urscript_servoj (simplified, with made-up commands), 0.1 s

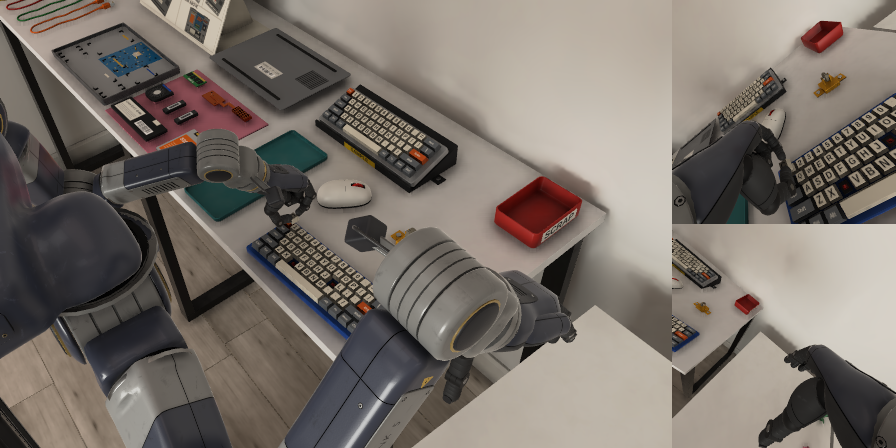R joints 96 76 -39 99 85 -105 -6, 334 -490 366, 0 0 -100, 100 0 0, 96, tips 15 -12 123, 21 106 124, 4 106 125, -13 107 122, -28 104 102. L joints 23 27 -64 99 0 -83 44, 489 49 62, 1 0 -100, -100 1 -1, 3, tips 18 -33 107, 18 -58 108, 7 -45 63, -10 -42 56, -22 -41 51. Torso joints 622. Base. Camera -2 -676 920, 44 55 -71, 74 -67 -5
right: servoj([1.6829, 1.3313, -0.6740, 1.7323, 1.4856, -1.8368, -0.0984])
right: rq_move(0)
right: set_thumb([0.015, -0.012, 0.123])
right: set_index([0.021, 0.106, 0.124])
right: set_middle([0.004, 0.106, 0.125])
right: set_ring([-0.013, 0.107, 0.122])
right: set_little([-0.028, 0.104, 0.102])
left: servoj([0.4019, 0.4786, -1.1191, 1.7225, -0.0077, -1.4431, 0.7736])
left: rq_move(246)
left: set_thumb([0.018, -0.033, 0.107])
left: set_index([0.018, -0.058, 0.108])
left: set_middle([0.007, -0.045, 0.063])
left: set_ring([-0.010, -0.042, 0.056])
left: set_little([-0.022, -0.041, 0.051])
set_torso([0.622])
set_base([0.000, 0.000, 0.0000])

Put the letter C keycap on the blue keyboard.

right: servoj([1.6813, 1.3344, -0.6728, 1.7317, 1.4870, -1.8376, -0.0957])
left: servoj([0.3067, 0.4419, -1.1746, 1.7446, -0.0908, -1.5006, 0.9064])
left: rq_move(255)
left: set_thumb([0.019, -0.039, 0.103])
left: set_index([0.020, -0.052, 0.105])
left: set_middle([0.007, -0.044, 0.063])
left: set_little([-0.021, -0.041, 0.052])
set_torso([0.621])
